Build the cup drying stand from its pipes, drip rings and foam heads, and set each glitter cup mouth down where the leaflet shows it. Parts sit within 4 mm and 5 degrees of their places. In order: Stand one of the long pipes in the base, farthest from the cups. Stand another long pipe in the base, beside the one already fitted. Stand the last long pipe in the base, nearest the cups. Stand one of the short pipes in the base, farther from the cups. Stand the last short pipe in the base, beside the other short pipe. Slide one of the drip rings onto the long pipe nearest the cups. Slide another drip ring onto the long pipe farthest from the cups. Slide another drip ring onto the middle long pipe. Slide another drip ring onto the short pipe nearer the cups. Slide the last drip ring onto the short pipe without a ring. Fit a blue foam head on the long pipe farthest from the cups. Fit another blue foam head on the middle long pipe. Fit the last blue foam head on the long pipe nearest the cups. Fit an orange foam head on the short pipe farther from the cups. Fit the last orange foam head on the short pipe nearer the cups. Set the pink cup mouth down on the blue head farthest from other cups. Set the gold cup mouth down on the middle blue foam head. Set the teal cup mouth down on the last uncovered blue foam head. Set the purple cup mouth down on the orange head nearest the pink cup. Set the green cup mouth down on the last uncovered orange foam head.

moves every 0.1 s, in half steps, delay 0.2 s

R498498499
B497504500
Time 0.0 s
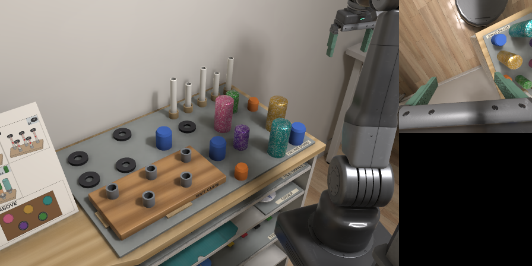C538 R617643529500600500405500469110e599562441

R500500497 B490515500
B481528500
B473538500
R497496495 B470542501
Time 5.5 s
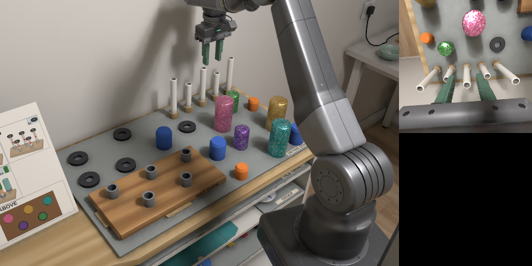C538 R515663547500600500422500438041e542570465

R503498500
R500500503
R494506513
R487518525
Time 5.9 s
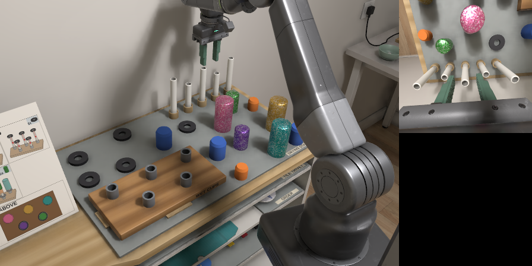C538 R515663547500600501422500438041e542570465

R482534532
R483548530
R492562516500500500500
R499568504
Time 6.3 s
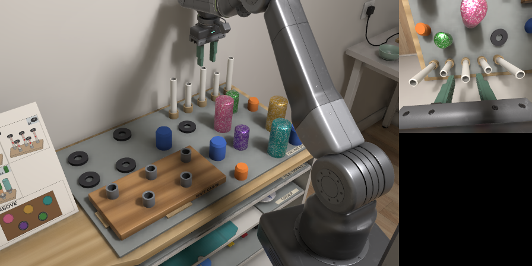C538 R512669553500600500422500438041e539578471

R501556498
R501538498
R501518498
hold
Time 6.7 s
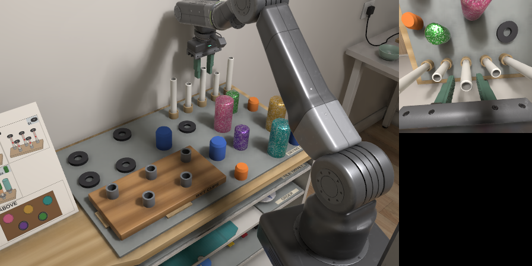C538 R511682555500600500422500438041e537584475

hold
R503498497500500500460
hold
R501498498
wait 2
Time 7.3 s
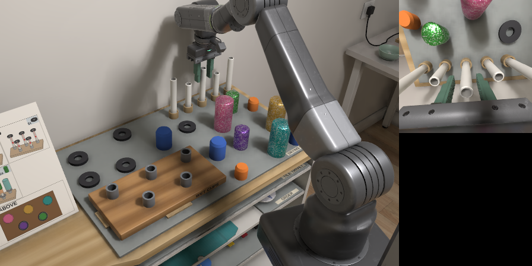C538 R511683555500600500422500438041e537584475

hold
hold
hold
R501494498
R501478498
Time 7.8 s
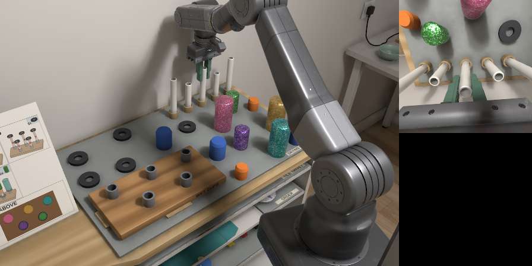C538 R511683555500600500422500438020e537584475

R501456498
R498428493
R496408486
R489398475
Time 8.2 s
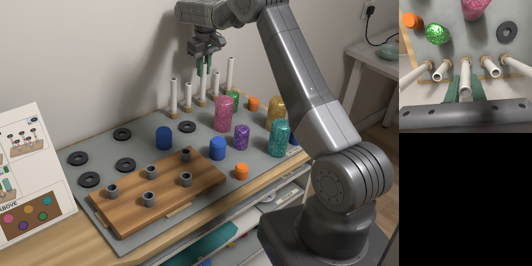C538 R510675554500600500422500438020e538580472

R485402464
R477420452
R472444440
R465472427
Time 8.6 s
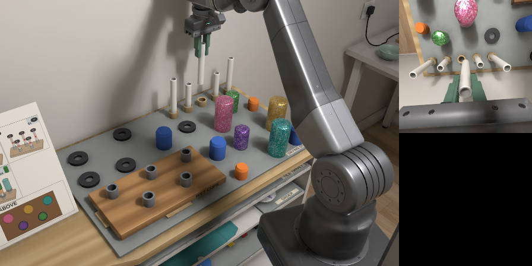C538 R507655547500600501422500438020e539570464

R458492413
R454506405
R454510402
R454510402
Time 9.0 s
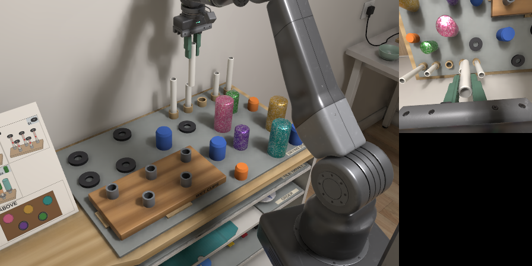C538 R498652530500600501422501438020e538562452

R453510404
R453512404
R453512404
R454510402
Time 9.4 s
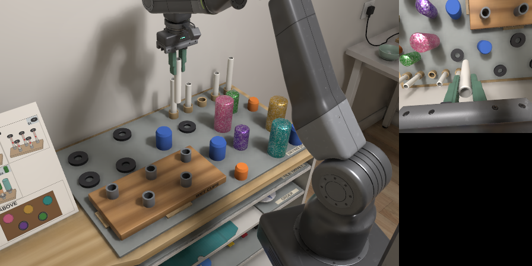C538 R487655509500600501422501438020e535556440

R454510402
R453510404
R453512404
R454512402
